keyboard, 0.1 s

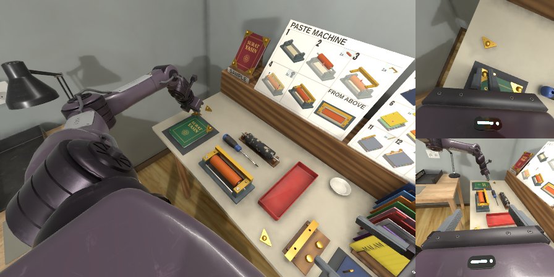R 256 397 78, -47 33 82, 83 -15 54, 110. L -55 600 687, 26 88 39, 84 -1 -55, 13. Base. Camera 661, 0 76 65, 100 0 0

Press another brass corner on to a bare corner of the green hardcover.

L> a1 f5 x13
